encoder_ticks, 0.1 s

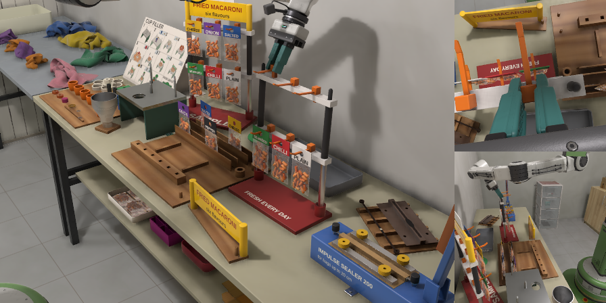R joints -27 81 92 67 -107 -103 -53, 802 -117 373, -49 -10 -86, -20 98 0, 16. Torso joints 592. Base. Camera 41 -1386 882, 39 80 -46, 90 -44 -2
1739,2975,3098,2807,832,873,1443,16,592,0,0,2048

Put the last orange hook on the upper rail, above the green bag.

1739,2971,3099,2807,835,876,1445,0,592,0,0,2048
